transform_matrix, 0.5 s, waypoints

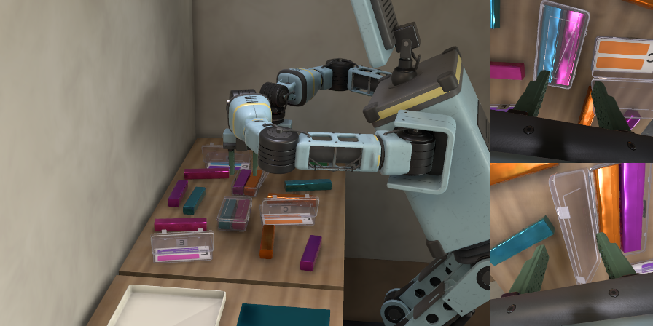R 522 -135 114, 0 -1 -100, 99 13 0, 62. L 546 115 159, -1 1 -100, -99 -17 1, 55. Base. Camera -27 1970 950, 27 -89 -37, -96 -29 0
right matrix: -0.127 0.992 -0.002 0.522 0.992 0.126 -0.007 -0.135 -0.007 -0.003 -1.000 0.114; gripper: 0.062
left matrix: 0.172 -0.985 -0.007 0.546 -0.985 -0.172 0.008 0.115 -0.009 0.006 -1.000 0.159; gripper: 0.055
base: 0.000 0.000 0.000

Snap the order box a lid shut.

right matrix: -0.126 0.992 -0.006 0.624 0.992 0.126 -0.005 -0.121 -0.004 -0.006 -1.000 0.110
left matrix: 0.172 -0.985 -0.008 0.546 -0.985 -0.172 0.008 0.115 -0.009 0.006 -1.000 0.159
